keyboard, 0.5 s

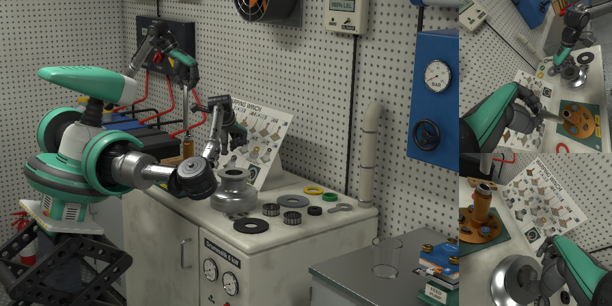R 3 612 2018, 1 100 -1, 42 0 91, 17, tips 17 24 106, 17 70 107, 6 43 74, -10 40 66, -22 39 59. L -153 420 2211, 0 100 2, -97 -1 24, 10, tips 15 -33 124, 24 -59 125, 6 -58 125, -10 -43 56, -22 -42 50. Base. Camera 1595, 0 29 96, 100 0 0

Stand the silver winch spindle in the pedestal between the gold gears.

L> d4 f3 s24 k1 e1 x10
